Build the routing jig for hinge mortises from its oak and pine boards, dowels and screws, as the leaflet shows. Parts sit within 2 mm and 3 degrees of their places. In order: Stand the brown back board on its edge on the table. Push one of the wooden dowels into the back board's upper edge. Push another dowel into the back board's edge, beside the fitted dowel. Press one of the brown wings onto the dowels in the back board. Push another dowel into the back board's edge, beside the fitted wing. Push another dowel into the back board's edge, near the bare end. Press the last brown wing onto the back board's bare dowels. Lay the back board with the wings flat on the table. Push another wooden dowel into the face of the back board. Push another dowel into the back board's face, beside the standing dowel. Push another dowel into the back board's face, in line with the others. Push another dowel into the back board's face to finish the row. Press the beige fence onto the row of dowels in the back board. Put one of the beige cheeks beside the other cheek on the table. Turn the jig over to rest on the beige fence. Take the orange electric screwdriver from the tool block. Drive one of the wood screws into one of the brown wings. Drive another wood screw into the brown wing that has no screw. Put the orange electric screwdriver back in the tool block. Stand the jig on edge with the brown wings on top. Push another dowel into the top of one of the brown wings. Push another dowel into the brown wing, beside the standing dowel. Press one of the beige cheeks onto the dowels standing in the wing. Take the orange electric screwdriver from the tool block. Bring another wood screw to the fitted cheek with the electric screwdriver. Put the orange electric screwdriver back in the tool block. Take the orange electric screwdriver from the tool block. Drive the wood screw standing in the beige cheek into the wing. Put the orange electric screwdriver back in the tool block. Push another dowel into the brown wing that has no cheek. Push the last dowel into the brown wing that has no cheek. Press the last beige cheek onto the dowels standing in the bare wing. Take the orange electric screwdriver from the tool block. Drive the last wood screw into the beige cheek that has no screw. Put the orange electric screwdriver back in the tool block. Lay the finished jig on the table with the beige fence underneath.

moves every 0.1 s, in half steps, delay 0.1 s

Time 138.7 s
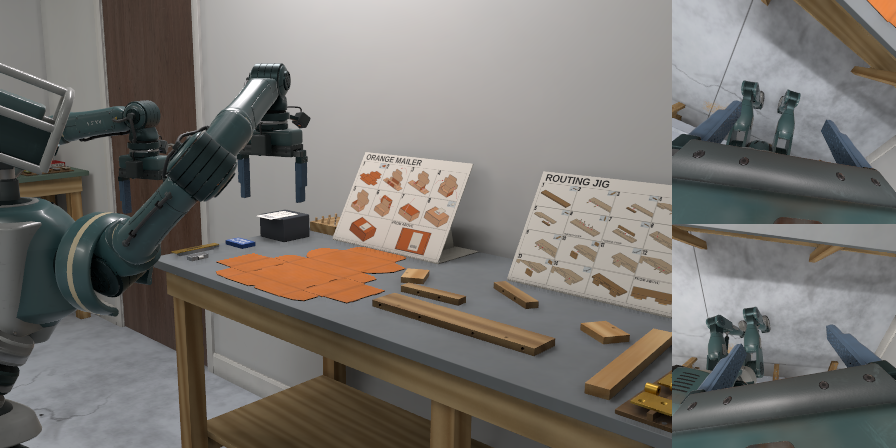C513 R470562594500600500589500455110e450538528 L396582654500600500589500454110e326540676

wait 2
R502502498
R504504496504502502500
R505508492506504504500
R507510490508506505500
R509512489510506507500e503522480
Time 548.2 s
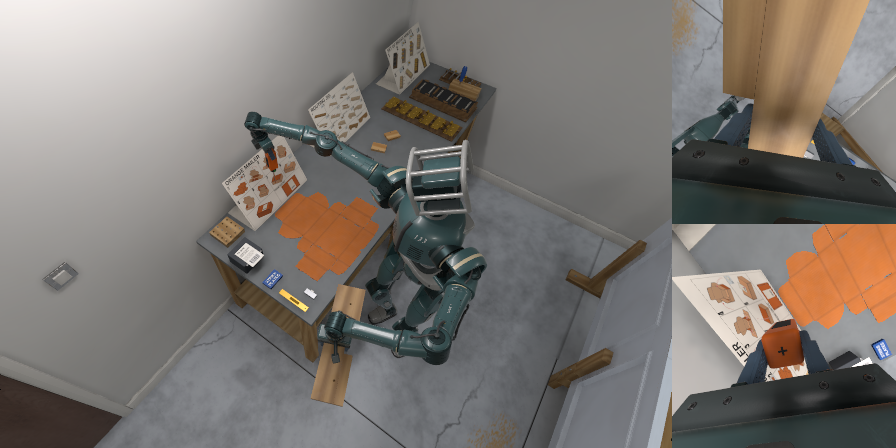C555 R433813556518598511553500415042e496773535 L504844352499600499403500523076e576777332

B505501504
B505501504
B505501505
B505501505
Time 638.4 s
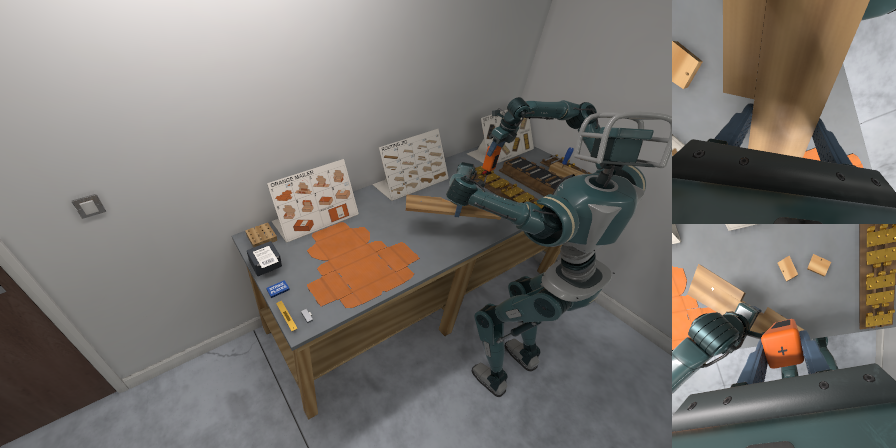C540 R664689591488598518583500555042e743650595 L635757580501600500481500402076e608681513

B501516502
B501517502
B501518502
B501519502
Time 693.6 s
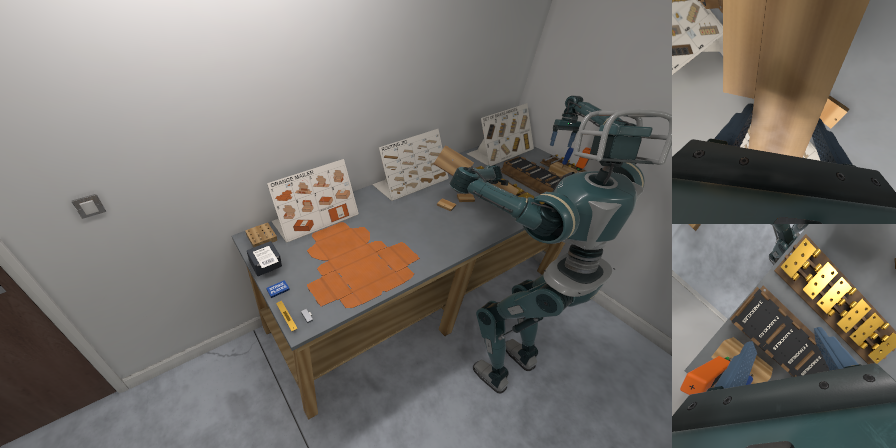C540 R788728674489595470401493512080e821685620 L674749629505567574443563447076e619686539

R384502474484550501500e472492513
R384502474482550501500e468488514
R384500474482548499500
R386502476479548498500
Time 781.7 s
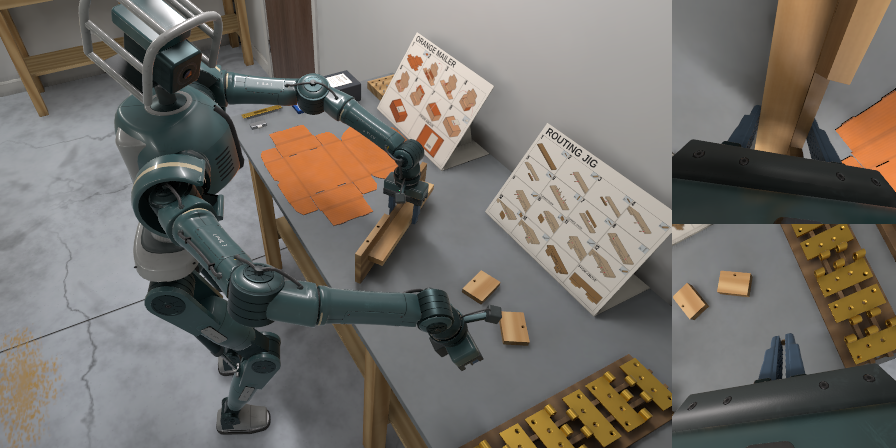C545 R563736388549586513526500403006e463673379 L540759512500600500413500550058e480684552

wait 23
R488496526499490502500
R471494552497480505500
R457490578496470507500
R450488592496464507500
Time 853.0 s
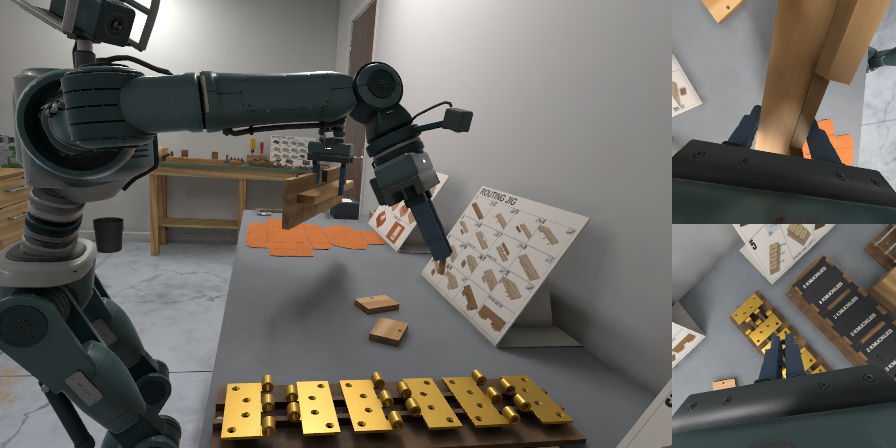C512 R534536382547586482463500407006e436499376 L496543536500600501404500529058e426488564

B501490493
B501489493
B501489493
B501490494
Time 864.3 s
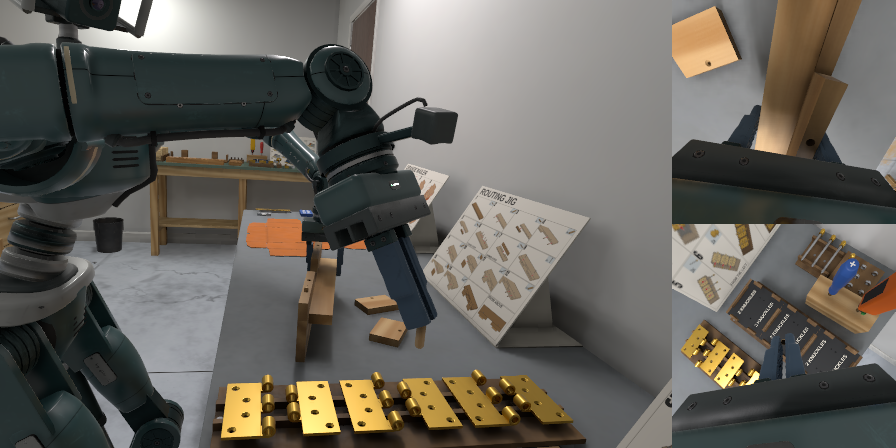C512 R518539341543586473446500416006e427500324 L497587503501600501400501503058e445499548

R474510610e531482517
R474510610e534478519
R473510609e543482526
R473512611e548482530 L500500500
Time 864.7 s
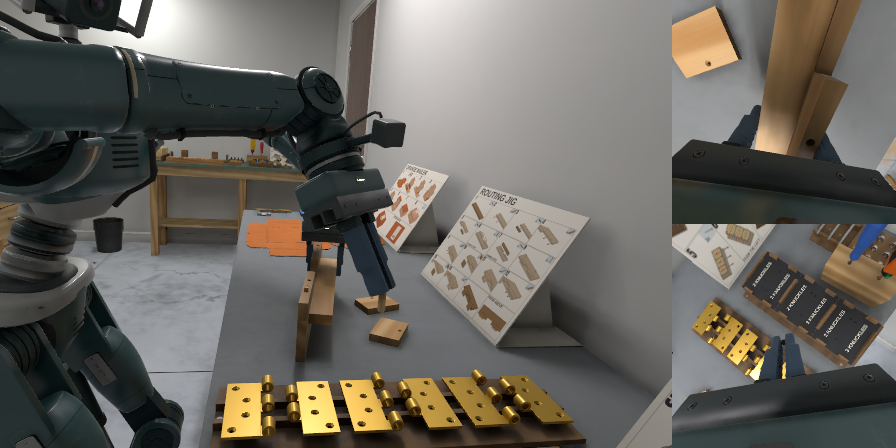C512 R512541364543586473446500416006e433497327 L497587503501600501400501503058e445499547

R474512610e552476537
R473512609
R473510609500498500500
R473510609
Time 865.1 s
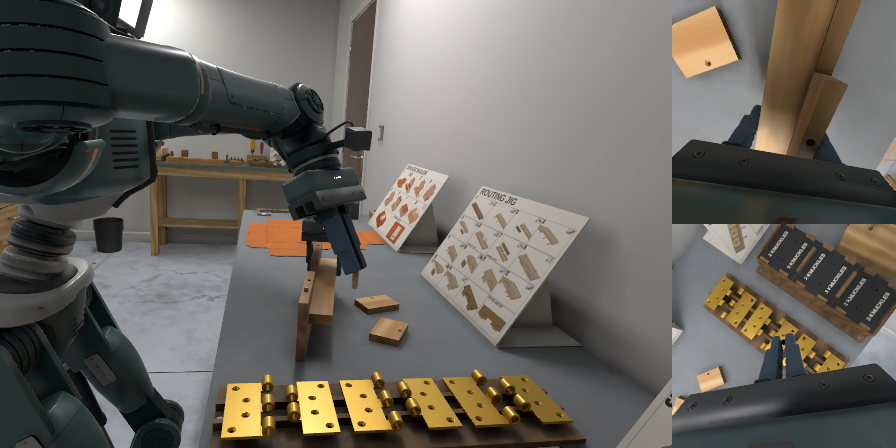C512 R506544387542586473446500416006e445492335 L497587503501600501400501503058e445499548

R473510609
R473512611
R473512611
R473512609e553486590
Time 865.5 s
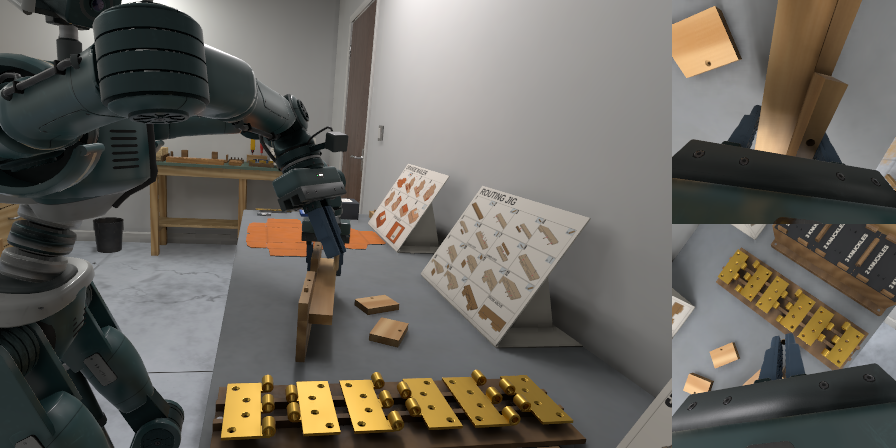C512 R501546407542586473447499415006e458489350 L497587503501600501400501503058e445499547

R473510609e547488595
R473512609e541494601
R473512609
R474514606
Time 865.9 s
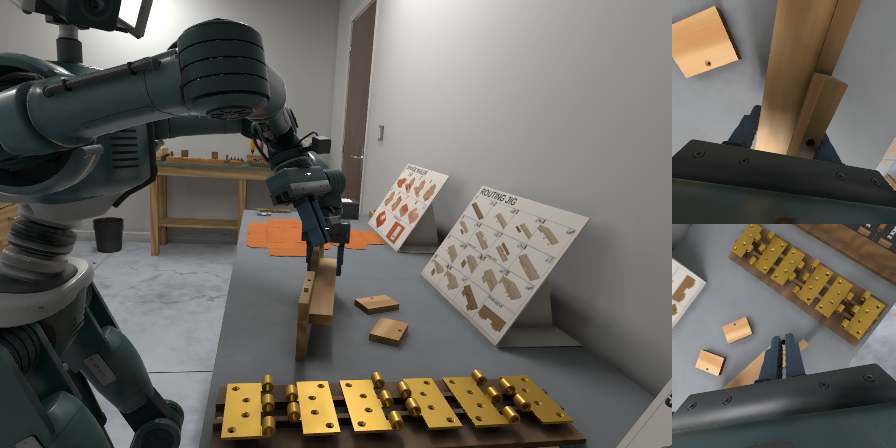C512 R495548430542586473447499415006e468487371 L497587503501600501400501503058e445499547

R477528590502498499500
R482546571
R491554540
R497550515
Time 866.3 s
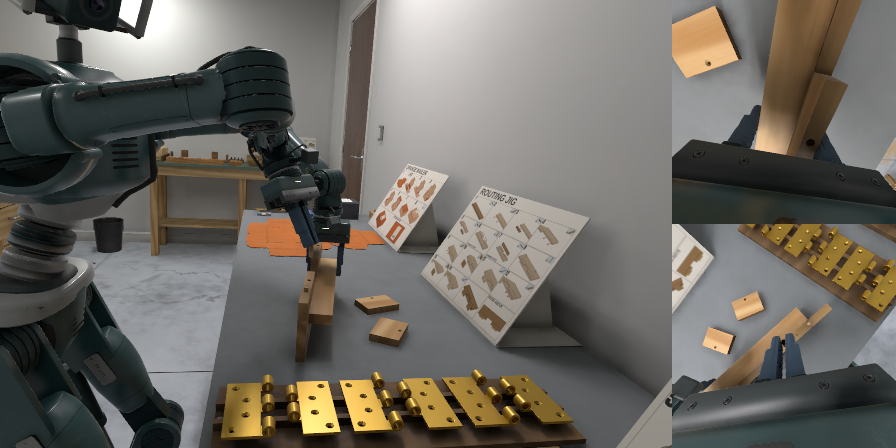C512 R490556450542586473447499415006e472490391 L497587503501600501400501503058e445499547

R499532503
hold
hold
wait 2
R498512501
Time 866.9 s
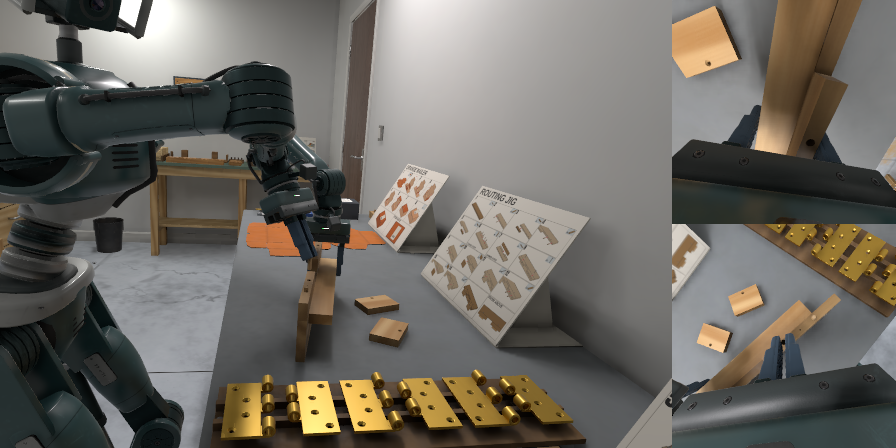C512 R490561451543587474448500415006e473494393 L497587503501600501400501503058e445499547

R498524501
R498524501
R500516500
R502512499
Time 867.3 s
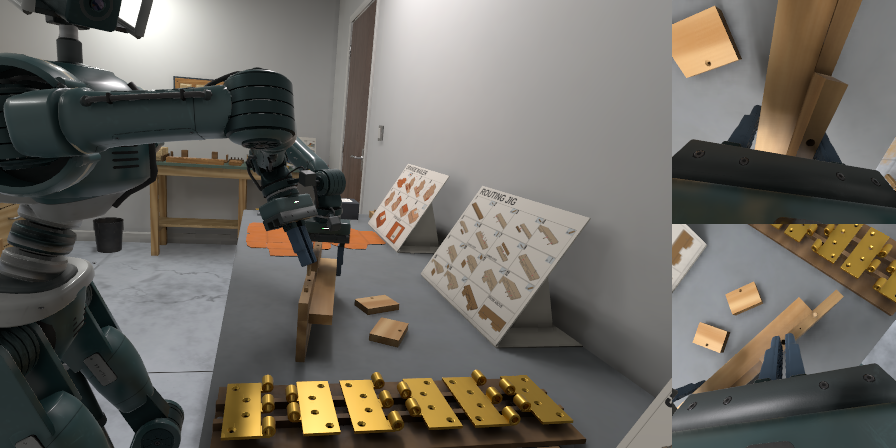C512 R490564451543587473447500415006e474496394 L497587503501600501400501503058e445499547

R502510496
R502508496
R502506499
R500506500
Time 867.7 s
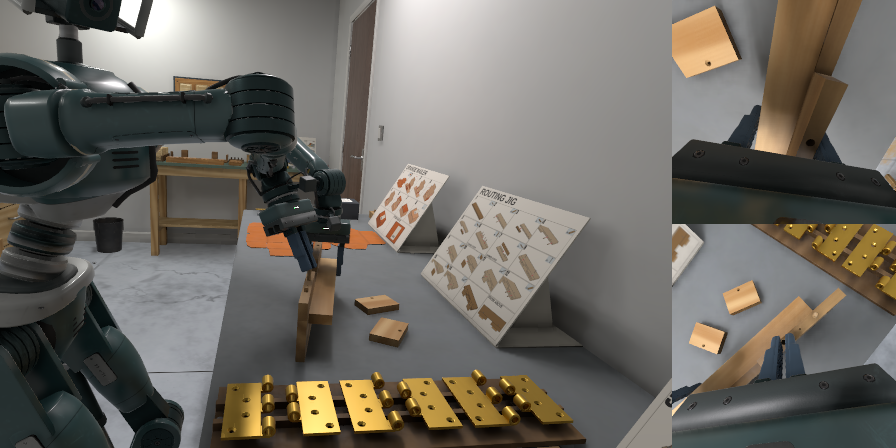C512 R490567451542587474447500415006e474497394 L497587503501600501400501503058e445499547

R500506500
R500506500
hold
hold
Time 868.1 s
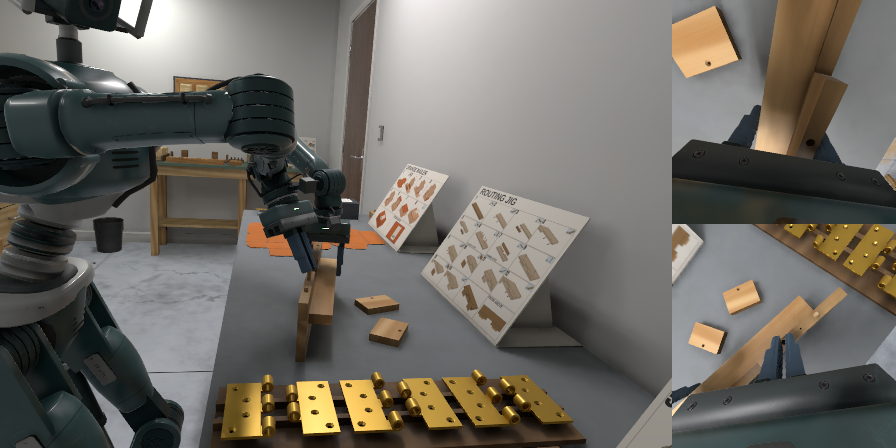C512 R490567451543586473447500415006e474498394 L497587503501600501400501503058e445499547

R501506497501500502514
hold
hold
hold
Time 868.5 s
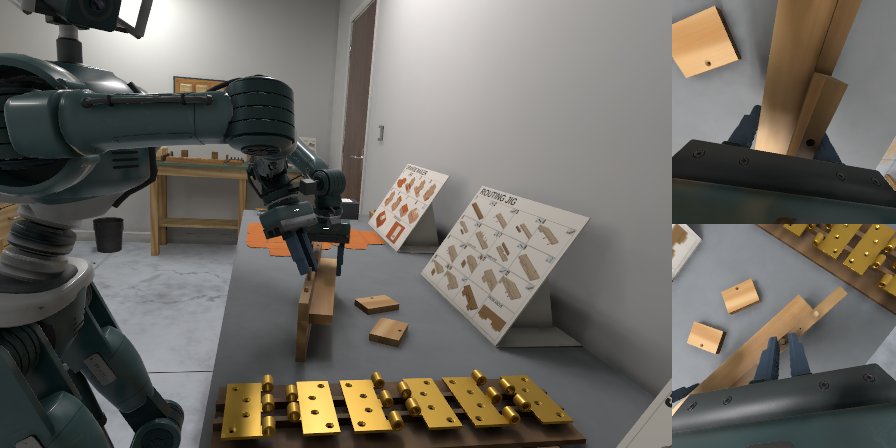C512 R490568451542587474448500415019e474498394 L497587503501600501400501503058e445499547

R500496500
R500486500
R501476502501500502500
R504480507509500511500
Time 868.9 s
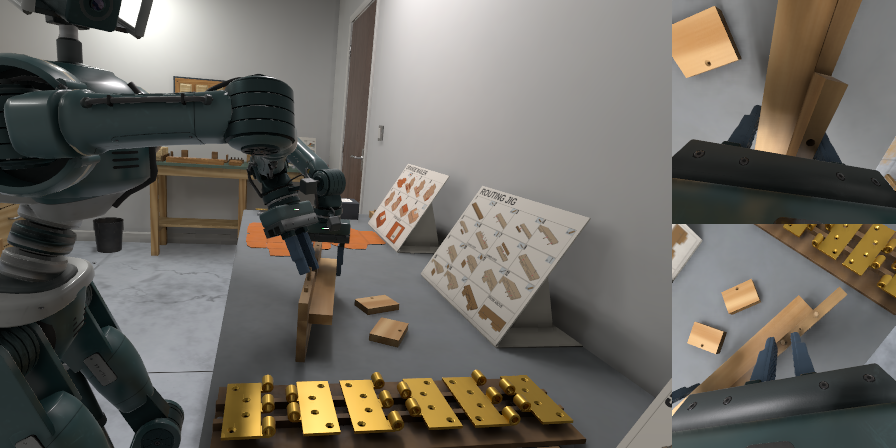C512 R490567451542587474448500415020e474497394 L497587503501600501400501503058e445499547

R507492512516500523500
R510500513517500529500
R509500516517500529500
R504504511511500519500
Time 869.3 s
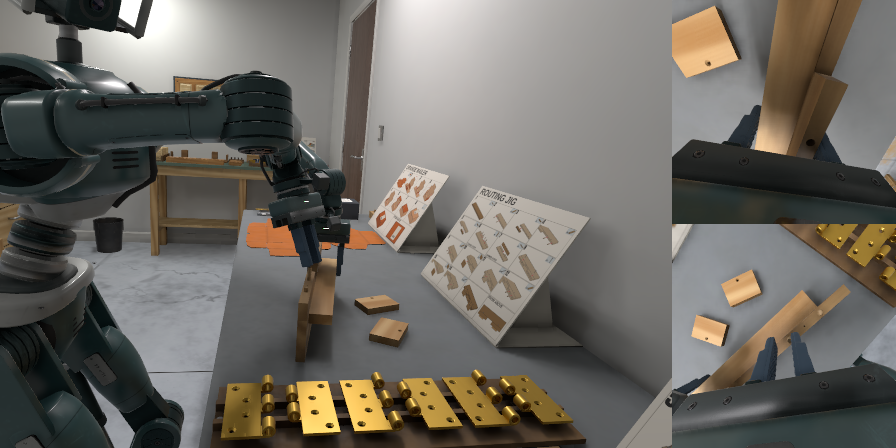C512 R491564453530594482447500415020e474498389 L497587503501600501400501503058e445499547

R502508503
R500514500
R500518500
R499526498
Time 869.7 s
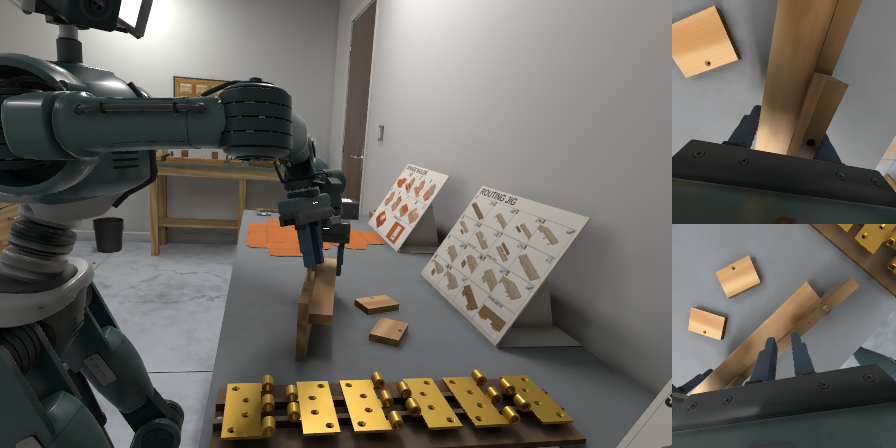C512 R492565454522597487448500415020e474500388 L497587503501600501400501503058e445499547

R499530498
R500534500
R502538499
R502544499
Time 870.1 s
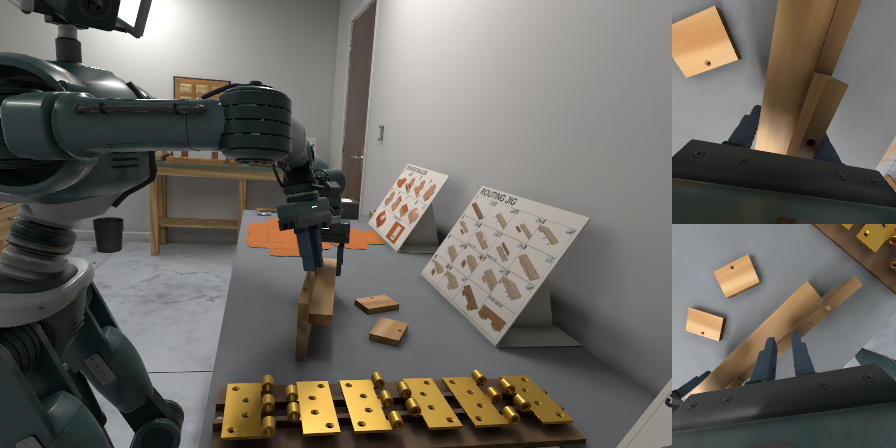C512 R492567454522597486447500415021e474501388 L496587503501600501400501503058e445499547

R501548497
R501552497
R501554497
R501552497
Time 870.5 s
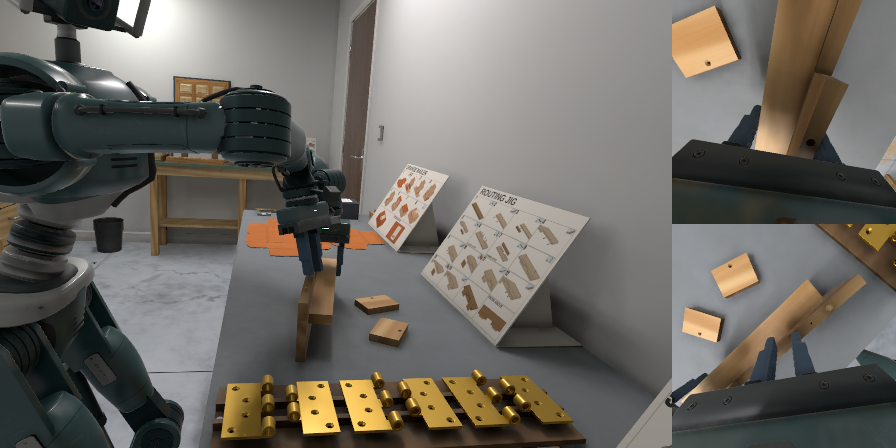C512 R492569454522596485447499415021e474502389 L497587503501600501400501503058e446499547

R501546497
R504504500500500500500 L504504500
hold
L503504501500500500500
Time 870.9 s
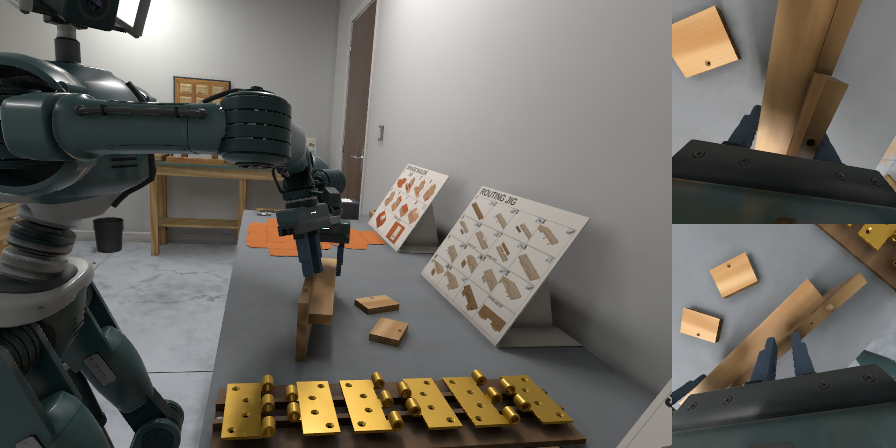C512 R492570454522596485447499415020e474502390 L497587503501600501400501503058e445499547

R500504500
hold
hold
hold
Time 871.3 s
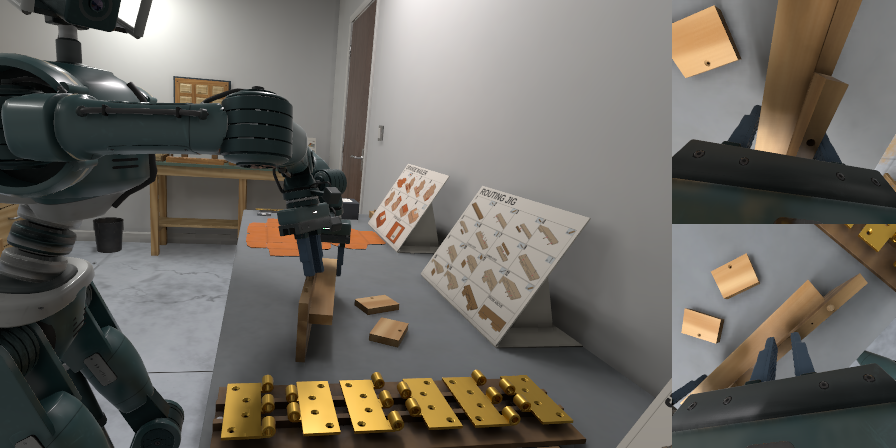C512 R492570454523596485447499415021e474502389 L497587503500600501400500503058e446499547

hold
hold
hold
hold
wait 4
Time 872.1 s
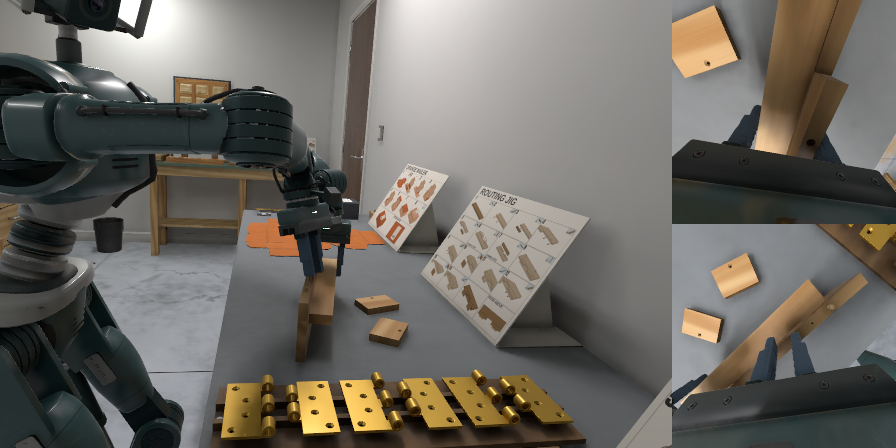C512 R492570454523596485447499415020e474502389 L497587503500600501400500503058e446499547

hold
hold
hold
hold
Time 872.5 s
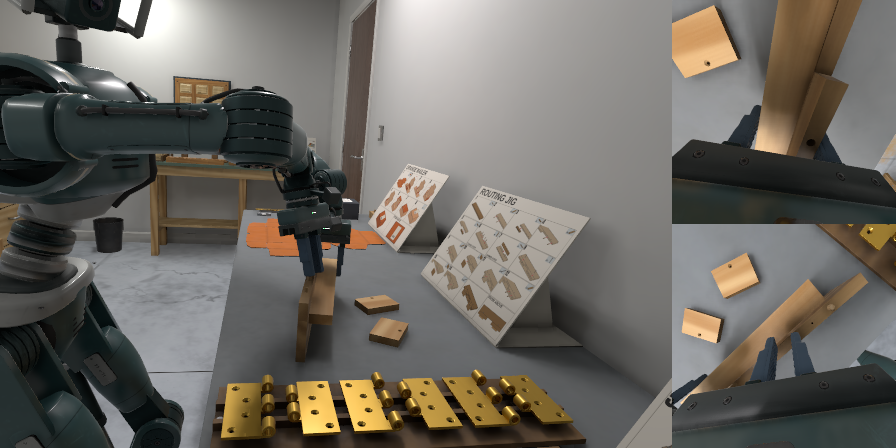C512 R492570454522596485447499415020e474502389 L497587503500600501400500503058e446499547

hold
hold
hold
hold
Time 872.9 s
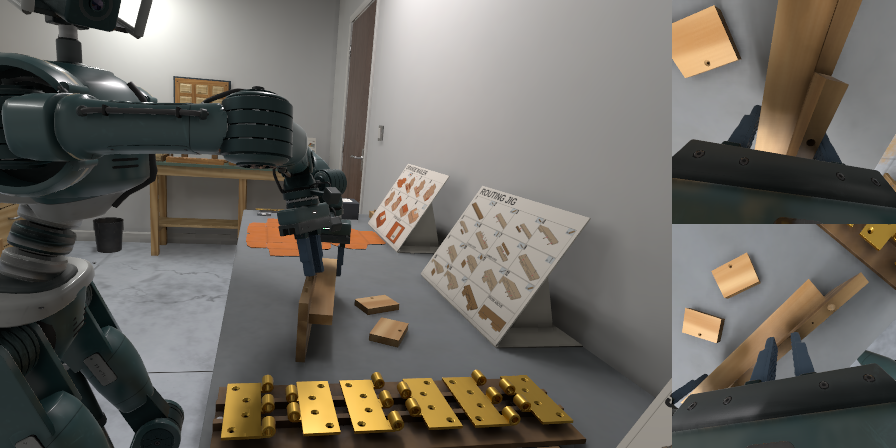C512 R492570455523596485447499415020e474502389 L497587503500600501400500503058e446499547

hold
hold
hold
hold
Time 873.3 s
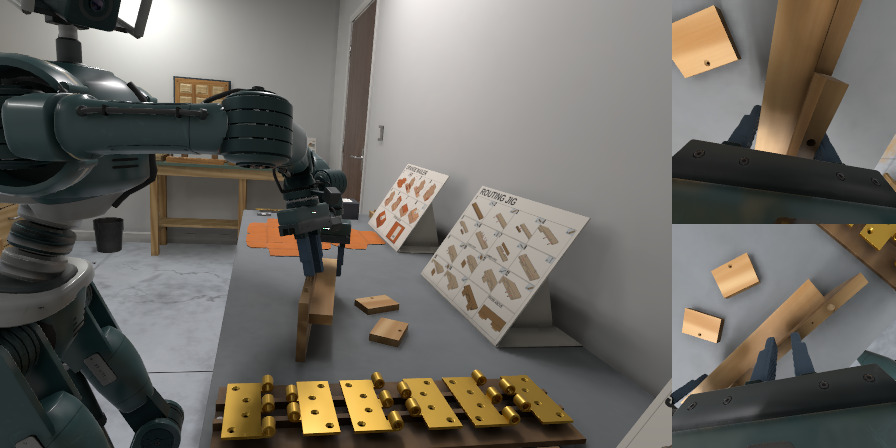C512 R492570454523596485447499415020e474502389 L497587503500600501400500503058e446499547

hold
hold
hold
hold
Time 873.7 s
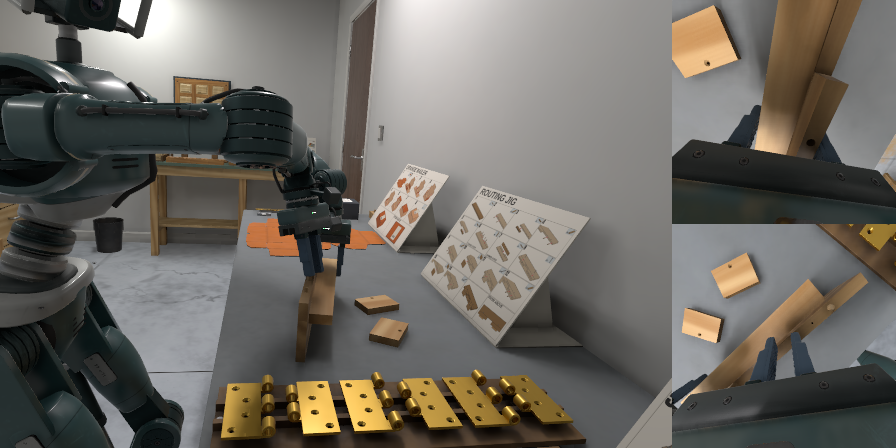C512 R492570454522596485447499415020e474502389 L497587503500600501400500503058e446499547

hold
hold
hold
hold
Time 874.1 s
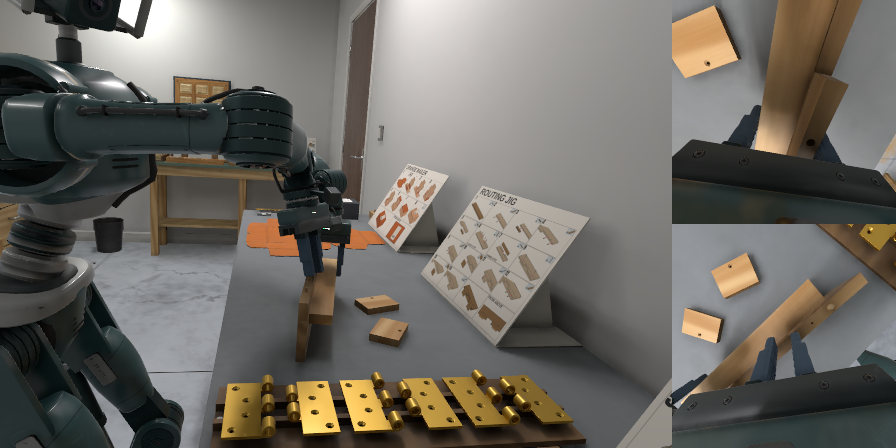C512 R492570454523596485447499415020e474502389 L497587503500600501400500503058e446499547

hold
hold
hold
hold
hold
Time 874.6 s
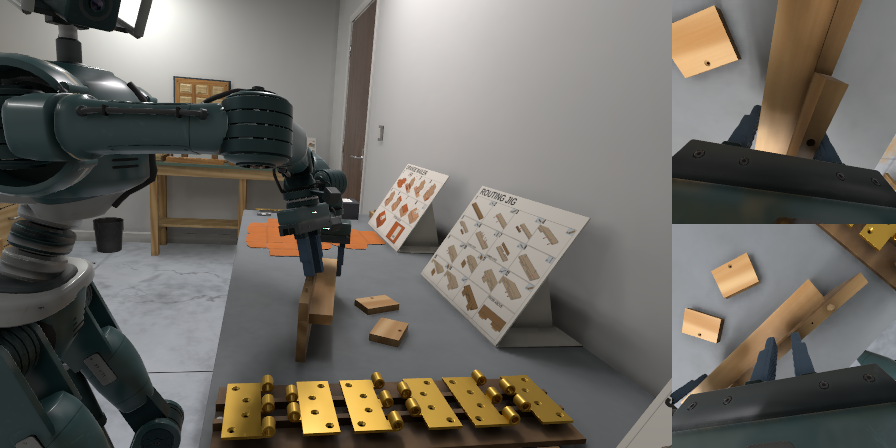C512 R492570454523596485447499415020e474502389 L497587503500600501400500503058e446499547

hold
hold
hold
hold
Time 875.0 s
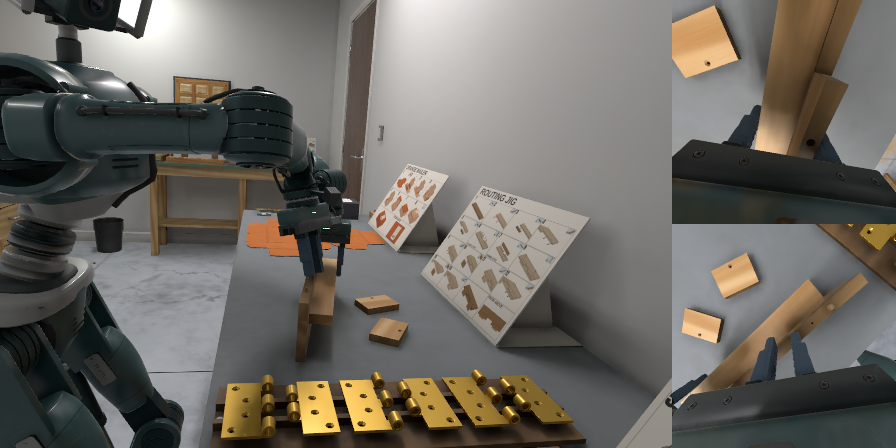C512 R492570454523596485447499415020e474502389 L497587503500600501400500503058e446499547

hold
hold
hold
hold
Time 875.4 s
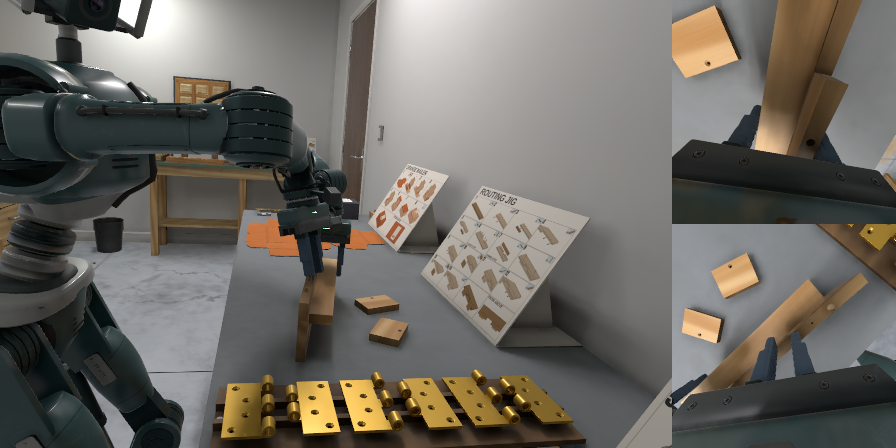C512 R492570454523596485447499415020e474502389 L497587503500600501400500503058e446499547

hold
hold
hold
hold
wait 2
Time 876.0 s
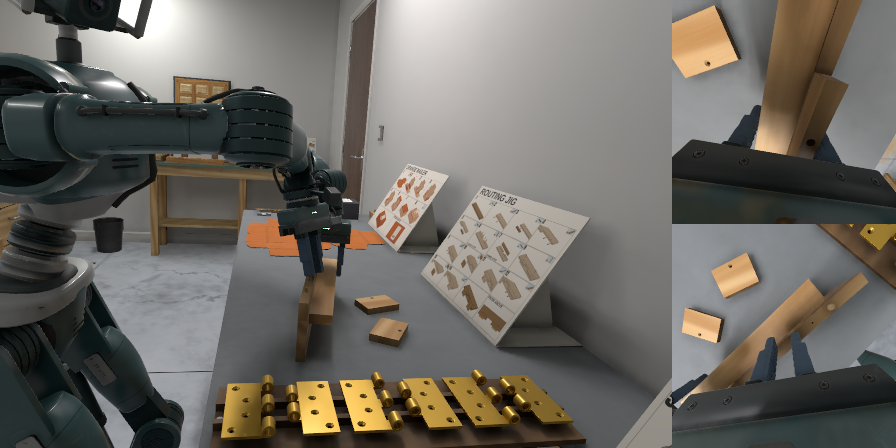C512 R492570455523596485447499415020e474502389 L497587503500600501400500503058e446499547

R502486499503504501540
R503468501504510500540
R513456502511522498540
R526462501518534499540
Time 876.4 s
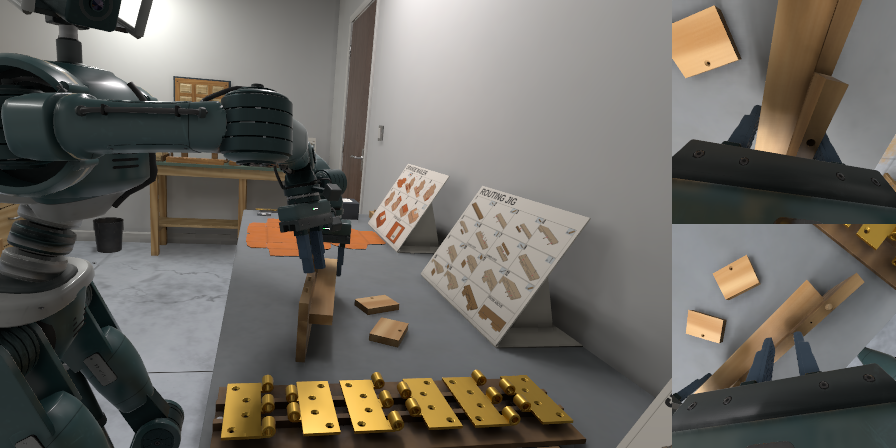C512 R492567454522597486444501417032e474501389 L497587503500600501400500503058e446499547

R546486499523544500539
R563512497526550501500
R571528498526552501500
R568534497526552501500
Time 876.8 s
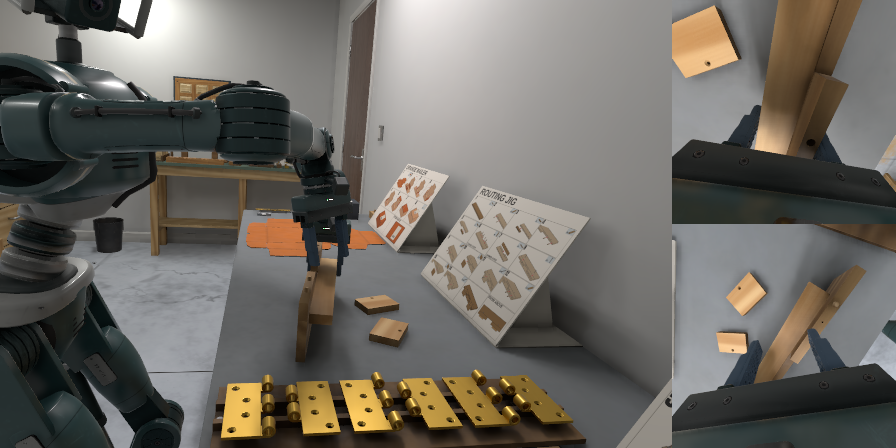C512 R501563454519598495422512438068e474502385 L497587503500600501400500503058e446499547

R568534497525554504500
R568534497526554505500
R569536499526552508500
R567536500524552509500
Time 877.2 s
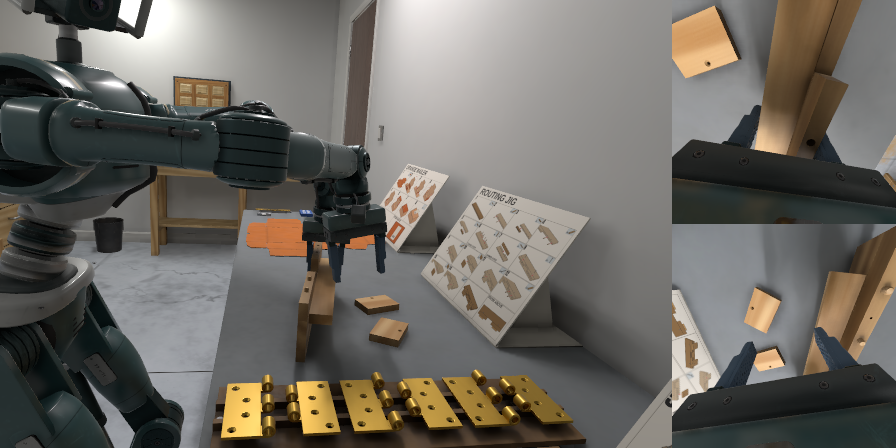C512 R514569454516599505406517471080e474509384 L497587503500600501400500503058e446499547

R561540501525552511500
R554548501523552512500
R537554499520548511500
R521550504515538510500
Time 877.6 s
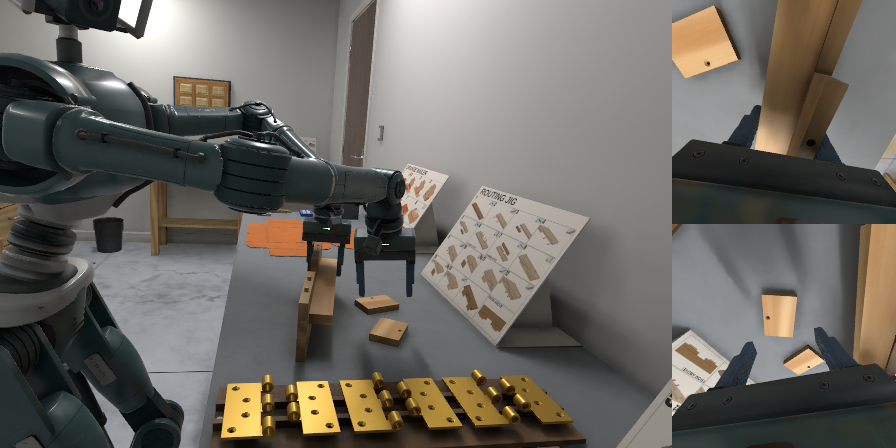C512 R529579454512598518402509516080e473517388 L497587503500600501400500503058e446499547

R508546502511526507500
R504538502508514505500
R500524500
hold
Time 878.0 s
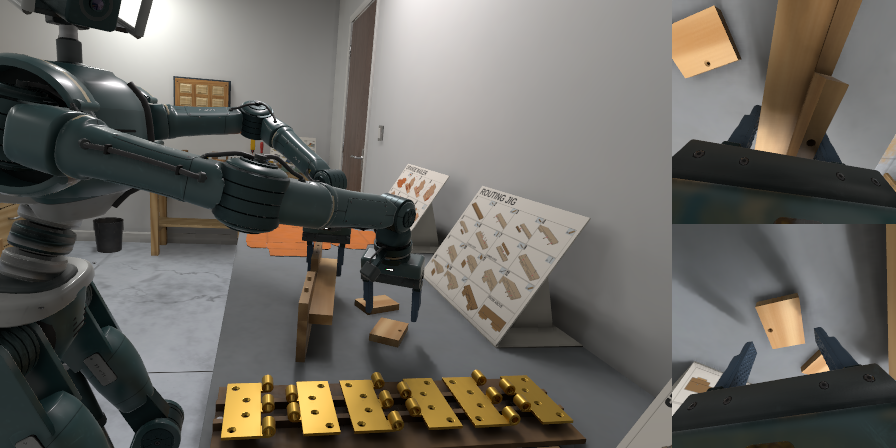C512 R532588454510597524407500537080e472523390 L497587503500600501400500503058e446499547

R500500500499500498500
hold
hold
hold
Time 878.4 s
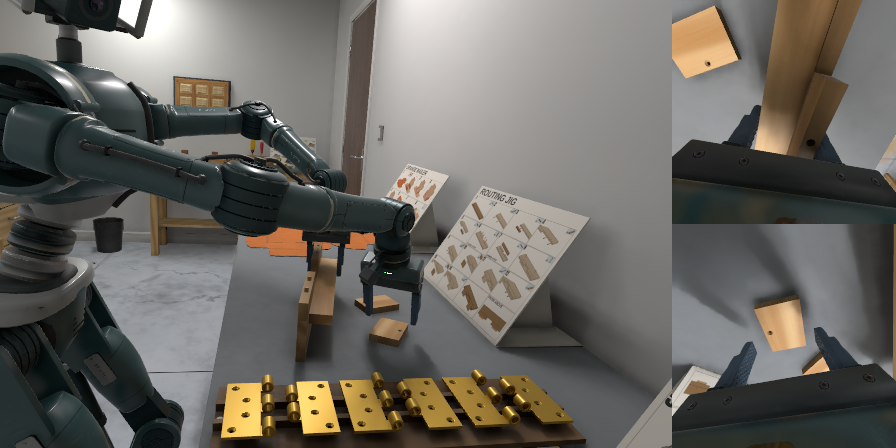C512 R532589454511596524407501537080e472523390 L497587503500600501400500503058e446499547

hold
R501502502
hold
hold
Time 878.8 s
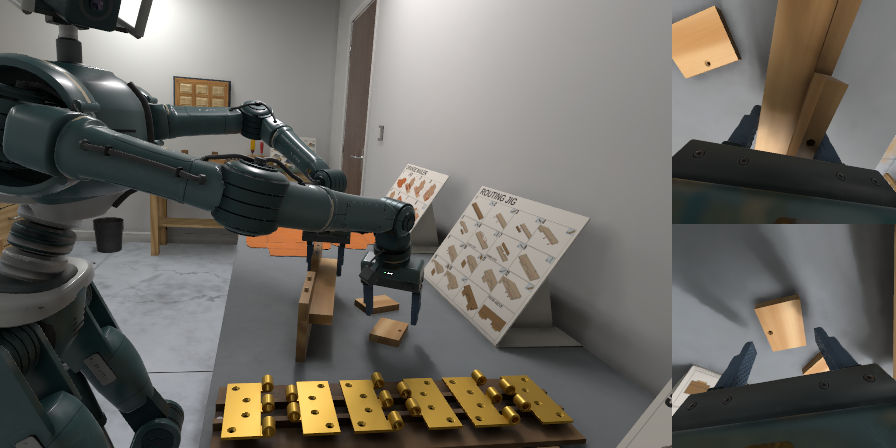C512 R532589454511596524407501537080e472523390 L497587503500600501400500503058e446499547

hold
hold
hold
hold
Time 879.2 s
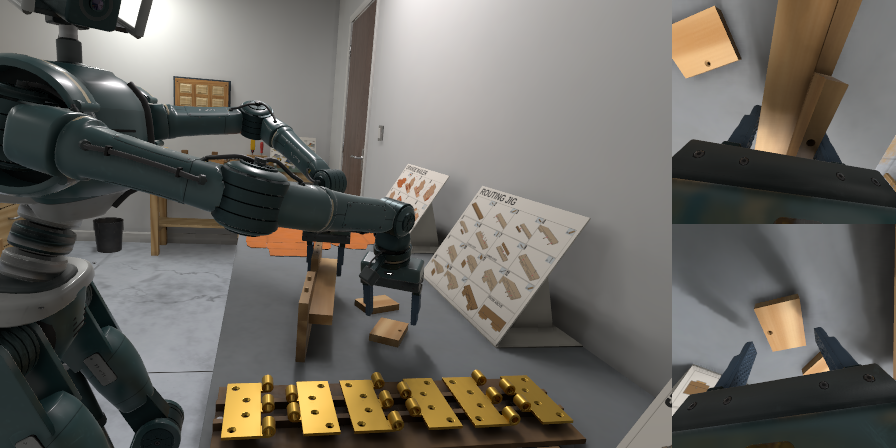C512 R532589454511596524407501537080e472523390 L497587503500600501400500503058e446499547

hold
hold
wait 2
R501502502
R500516500499500503500
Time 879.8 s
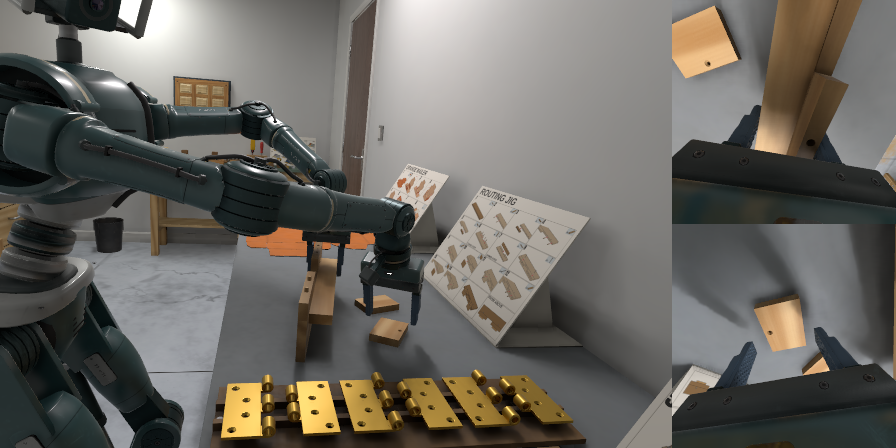C512 R532589454511596524407501537080e472523390 L497587503500600501400500503058e446499547

R497532499
R496540498
R499534498
R500520500
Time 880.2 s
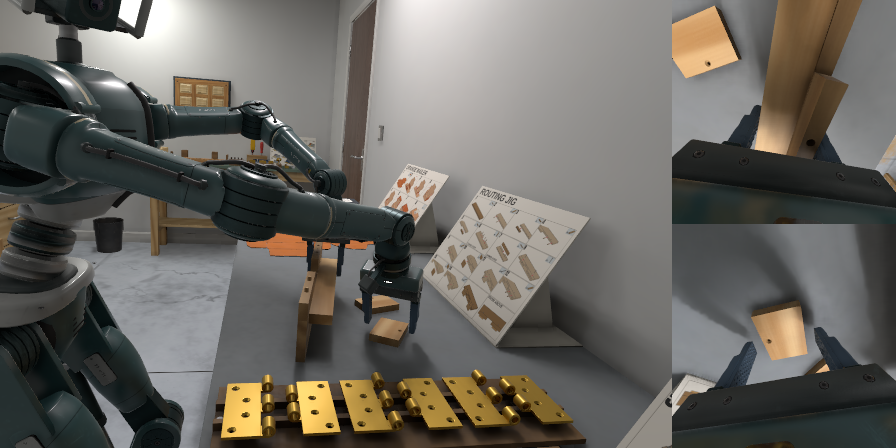C512 R531595454509597524407500537080e472526392 L497587503500600501400500503058e446499547

R501508502
hold
R500500500500500500460
R502500499500500500460
